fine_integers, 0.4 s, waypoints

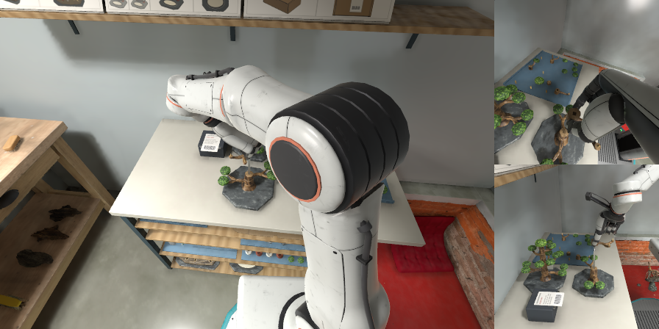R 557 169 259, 32 -6 -95, -18 -98 0, 14, tips 22 42 176, 22 89 178, 9 64 89, -15 61 80, -31 60 72. Base. Camera 19 160 786, 65 2 -76, 3 -100 0
55714,16860,25893,30574,-2843,5069,1353,2153,4155,17640,2193,8910,17833,936,6365,8856,-1471,6096,7955,-3139,5956,7225,0,0,0

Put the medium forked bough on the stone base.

55690,16835,21368,30574,-2835,5141,0,2352,5355,17340,2360,7674,17415,931,6368,8849,-1460,6075,7963,-3075,5948,7224,-1,0,0
